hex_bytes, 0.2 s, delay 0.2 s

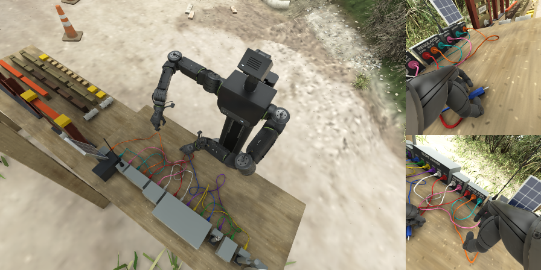R -163 1010 661, 23 97 -12, -49 0 -87, 15, tips 14 20 90, 14 59 92, 6 37 62, -8 34 55, -18 33 50. L -8 1171 606, -12 94 33, 94 0 33, 15, tips 14 -19 90, 14 -59 91, 6 -36 62, -9 -34 56, -18 -33 50. Base. Camera 1182, 8 85 52, 100 -9 0

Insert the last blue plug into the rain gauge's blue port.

800800800800800800CFA800800800800800800800800800800800800800800800800800800800800800CD8800800800800800800800800800800800800800800800800800800
